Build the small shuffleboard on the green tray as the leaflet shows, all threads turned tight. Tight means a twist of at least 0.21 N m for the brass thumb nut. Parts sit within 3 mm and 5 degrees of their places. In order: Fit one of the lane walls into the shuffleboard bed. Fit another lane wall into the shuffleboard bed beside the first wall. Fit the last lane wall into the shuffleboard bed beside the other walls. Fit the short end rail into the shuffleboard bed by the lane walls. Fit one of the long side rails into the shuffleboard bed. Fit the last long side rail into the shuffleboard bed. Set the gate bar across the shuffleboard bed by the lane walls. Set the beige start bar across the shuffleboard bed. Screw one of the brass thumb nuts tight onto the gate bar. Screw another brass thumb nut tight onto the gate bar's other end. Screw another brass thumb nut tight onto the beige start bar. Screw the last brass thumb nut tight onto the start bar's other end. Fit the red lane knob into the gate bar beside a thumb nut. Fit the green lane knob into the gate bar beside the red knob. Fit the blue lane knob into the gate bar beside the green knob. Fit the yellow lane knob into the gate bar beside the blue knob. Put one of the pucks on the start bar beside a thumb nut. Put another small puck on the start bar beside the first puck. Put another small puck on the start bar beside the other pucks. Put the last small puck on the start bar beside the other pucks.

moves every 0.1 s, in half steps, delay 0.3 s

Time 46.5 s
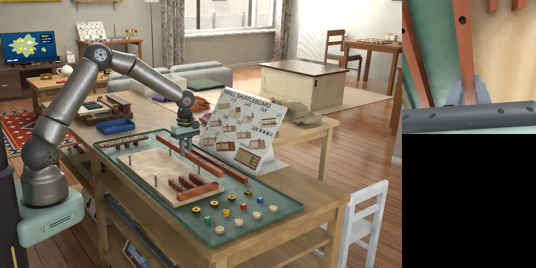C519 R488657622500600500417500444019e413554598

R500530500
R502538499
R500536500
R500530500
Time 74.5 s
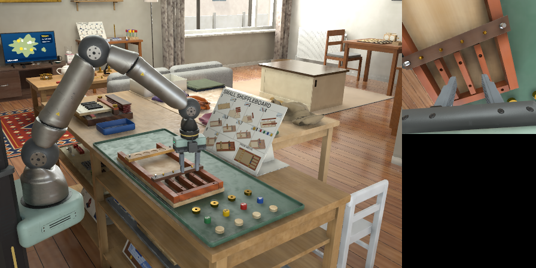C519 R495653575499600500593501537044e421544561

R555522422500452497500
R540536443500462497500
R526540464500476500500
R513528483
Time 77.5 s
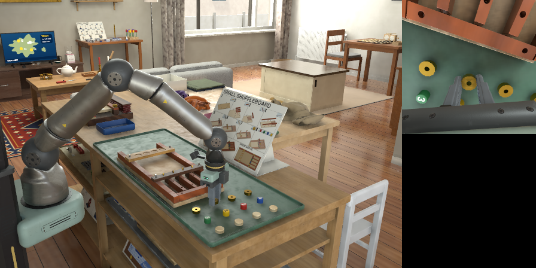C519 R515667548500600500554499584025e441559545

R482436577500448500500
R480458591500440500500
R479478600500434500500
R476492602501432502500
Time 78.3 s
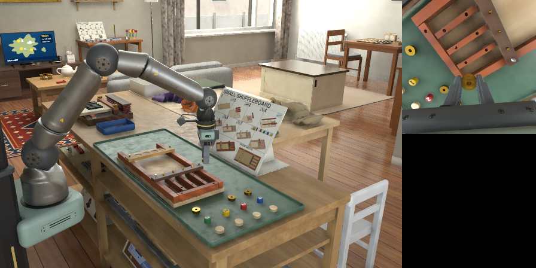C519 R507644580500600500482500598025e429549552

R485510568500456500500e549548462
R491506542503474500500e532534476
R498502514e511514492
R500500503500498500500e502502499
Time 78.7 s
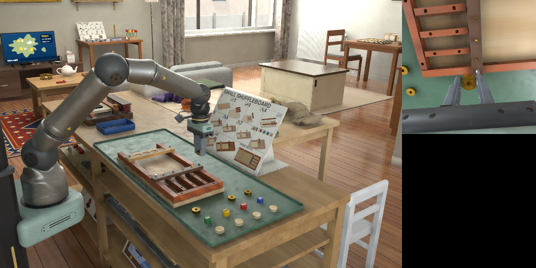C519 R502646599500600499440501580025e436555545

hold
hold
R499524498e510514490
R499546498e523528483
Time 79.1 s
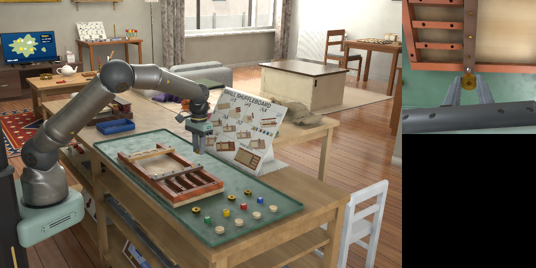C519 R502646603500600500434500575025e441560542

R502548499e521526487
R500538500
R498528501
R500518500
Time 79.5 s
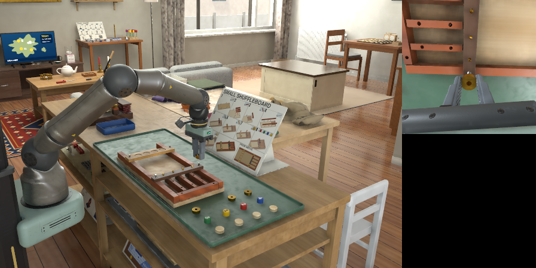C519 R502653603500600500434500575025e443563541

R500508500
R500504500
hold
hold
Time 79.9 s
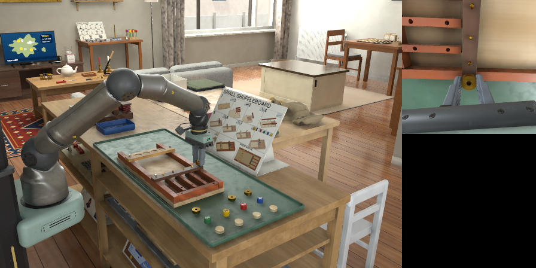C519 R502658603500600500434500575025e446565540

R500504500500546500500
R500504500500590500500
R500504500500604500500
R500504500500606500500
R500504500500606500500
R500504500500606500500
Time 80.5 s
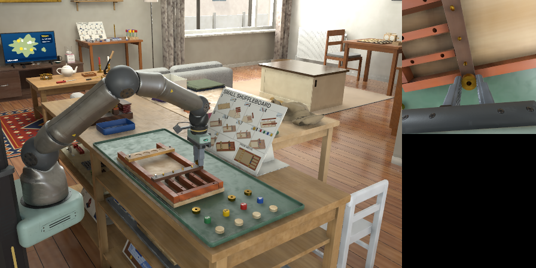C519 R502658603500600500463500593025e444563543

R500504500500606500500e489488525
R500504500500606500500
R500504500500606500500
R500504500500606500500
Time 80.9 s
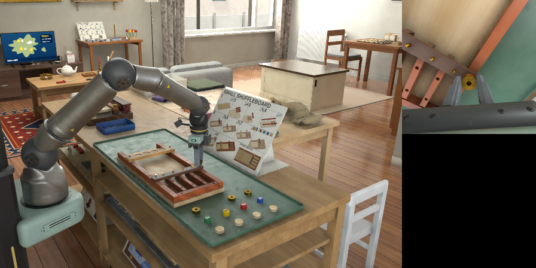C519 R502658603500600500542500591025e440559550

R500504500500606500500
R500504500500606500500
R500504500500606500500
R500504500500604500500
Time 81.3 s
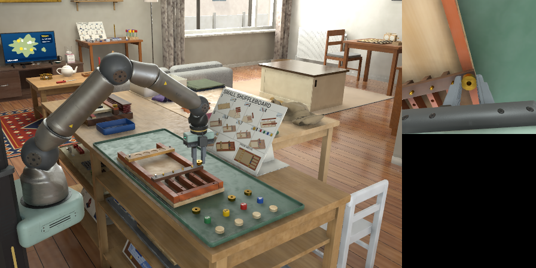C519 R502658603500600500595500532025e437556556

R500504500500604500500
R500502500500606500500
R500502500500606500500e492498523
R500502500500606500500
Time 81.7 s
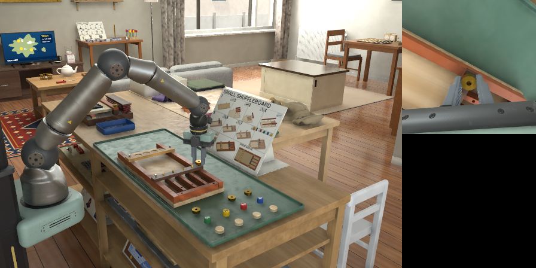C519 R502658603500600500589500455025e434554563

R500502500500606500500
R500502500500606500500
R500502500500606500500
R500502500500608500500
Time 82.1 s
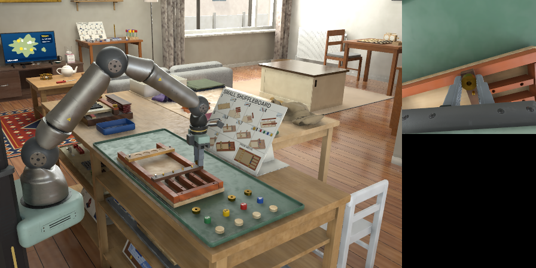C519 R502658603500600500529500404025e432553568

R500502500500606500500
R500502500500604500500
R500502500500604500500
R500502500500606500500
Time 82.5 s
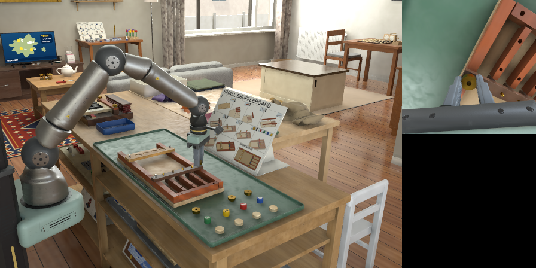C519 R502658603500600500450500414025e429553575

R500502500500606500500
R500502500500604500500e492504523
R500502500500604500500
R500502500500606500500
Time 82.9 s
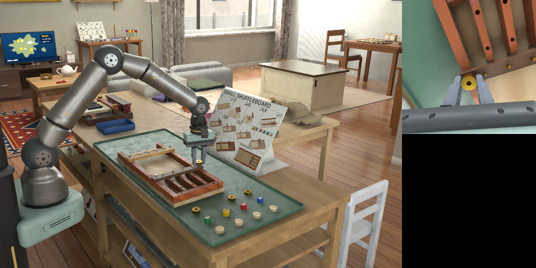C519 R502658603500600500403500477025e427554582

R500502500500606500500
R500502500500596500500
R500502500500560500500
hold
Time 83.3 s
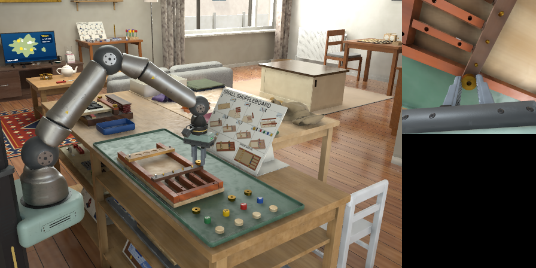C519 R502658603500600500416500555025e424555587

hold
hold
R500502500500500500510
R500502500500500500508
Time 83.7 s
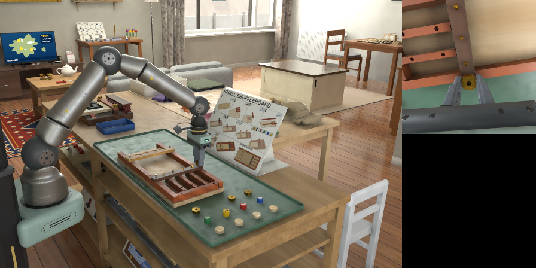C519 R502658603500600500450500587025e423556591

hold
hold
R500498500500476500500
R500498500500434500500
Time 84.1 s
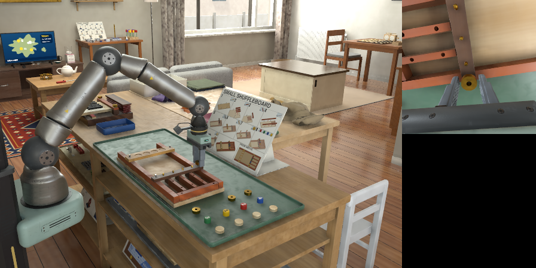C519 R502658603500600500450500587033e423556592

R502498499500408500500
R500498500500400500500
R500498500500398500500
R500498500500400500500
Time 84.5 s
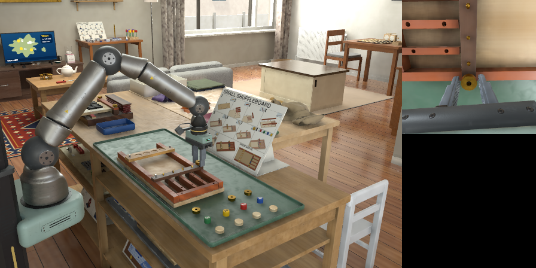C519 R502658603500600500431500572033e424555590

R500498500500400500500e511492465
R500498500500400500500
R500496500501400502500
R500498500501398502500
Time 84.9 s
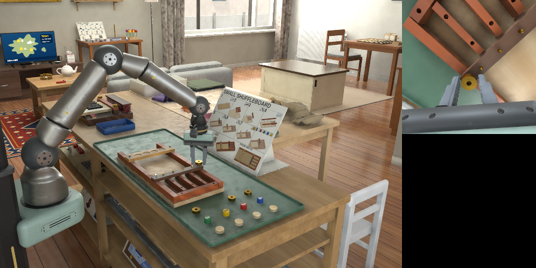C519 R502658603500600499400500503033e426554584

R500498500500398500500
R500498500500400500500
R500498500500400500500
R500498500500400500500
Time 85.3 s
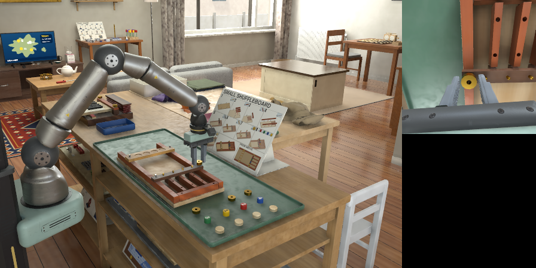C519 R502657603500600500428500431033e428553577

R500500500500398500500
R500500500500400500500
R500500500500400500500
R500500500500398500500
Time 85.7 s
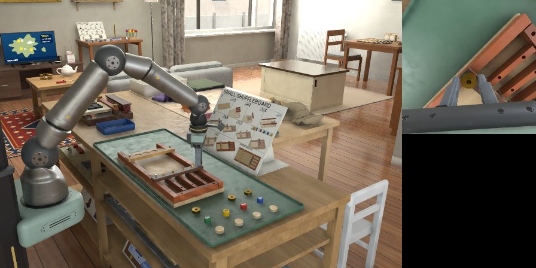C519 R502657603500600500498500400033e430552571

R500500500500400500500e513506468
R500500500500400500500
R502500499500400500500
R500500500500400500500
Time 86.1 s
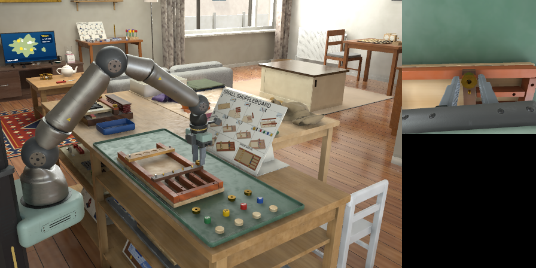C519 R502657603500600500569500428033e432553565

R500500500500398500500
R500500500500400500500
R500500500500400500500
R500502500500398500500
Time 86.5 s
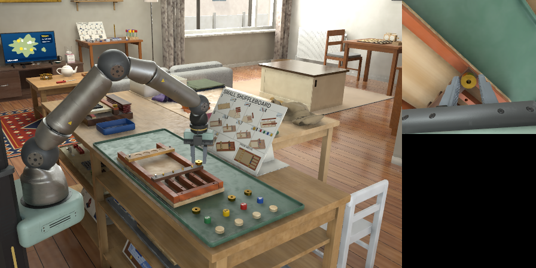C519 R502657603500600500600500498033e435554559

R500504500500398500500e517516465
R500502500500400500500
R500502500500400500500
R498502501500400500500
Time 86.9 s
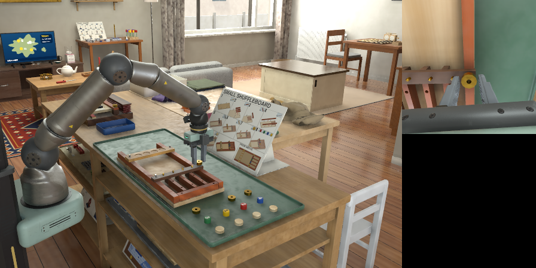C519 R502657603500600500572500569033e438557553

R500502500500398500500
R500502500500398500500
R500502500501422502500
R500500500501466502500
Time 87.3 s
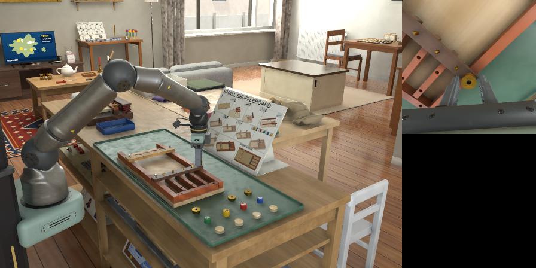C519 R502657603500600500503500600033e442560547

R500500500500494500500
hold
hold
R500500500500500500467
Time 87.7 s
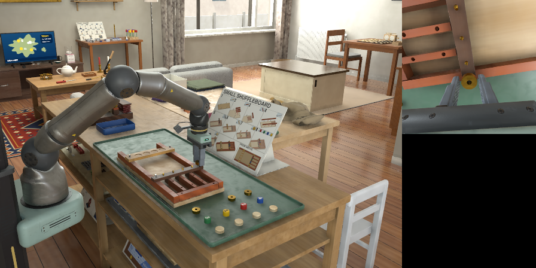C519 R502657603499600500450500586033e444564542

hold
hold
hold
R500500500500524500500
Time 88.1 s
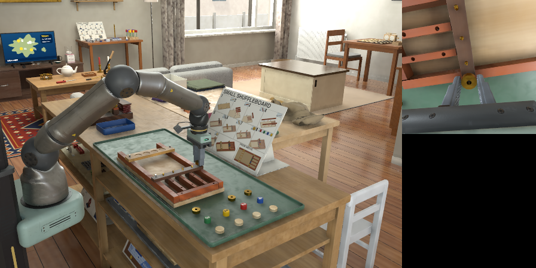C519 R502657603500600500450500586025e444563543

R500502500500566500500
R500502500500596500500
R500502500500604500500e487484522
R500502500500604500500
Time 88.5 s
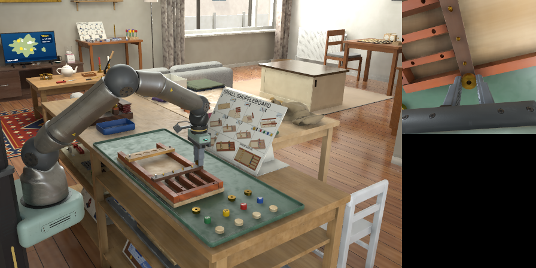C519 R502657603500600500463500593025e444563543

R500502500500604500500
R500502500500604500500
R500502500500604500500
R500502500500604500500
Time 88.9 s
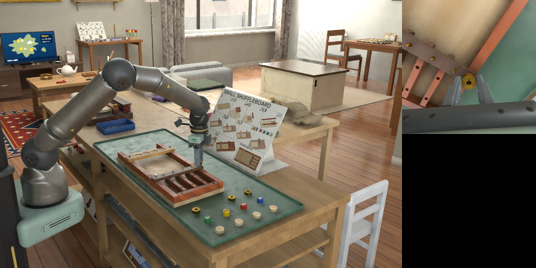C519 R502658603500600500541500591025e441559549

R500502500500604500500
R500502500500604500500
R500502500500604500500
R500502500500604500500
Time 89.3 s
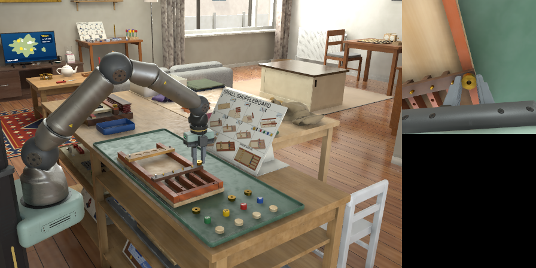C519 R502658603500600500594500533025e437556556

R500502500500604500500e491496522
R500502500500604500500
R500502500500604500500
R500502500500602500500
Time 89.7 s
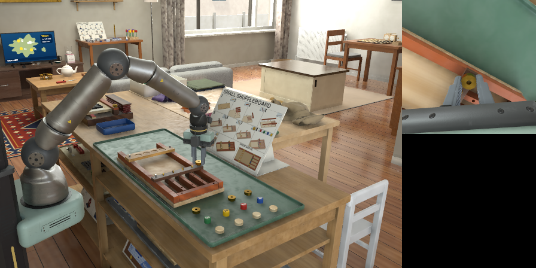C519 R502658603500600500589500454025e434554562

R500502500500602500500
R500502500500604500500
R500502500500604500500
R500502500500604500500
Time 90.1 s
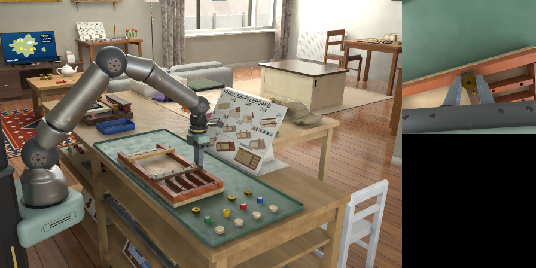C519 R502658603500600500529500404025e432553568

R500502500500604500500
R500502500500604500500
R500502500500606500500
R500502500500604500500
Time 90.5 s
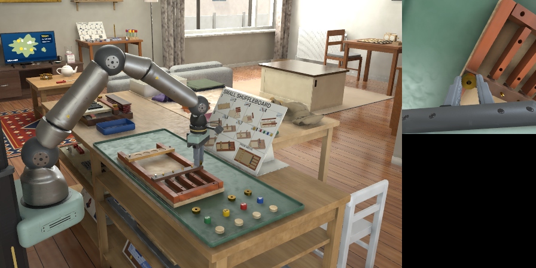C519 R502658603500600500451500413025e429553574

R500502500500604500500e493502520
R500502500500604500500
R500502500500604500500
R500502500500604500500
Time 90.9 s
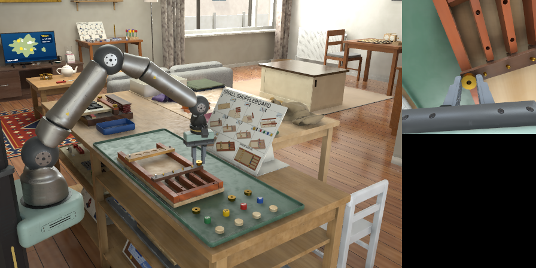C519 R502658603500600500403500476025e427553581

R500502500500602500500
R500502500500604500500
R500502500500604500500
R500502500500580500500
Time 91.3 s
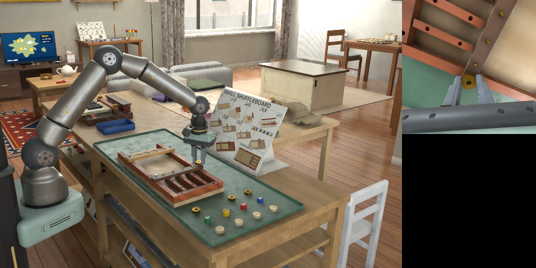C519 R502658603500600500415500553025e425554587

R500502500500538500500
hold
hold
R500502500500498500510
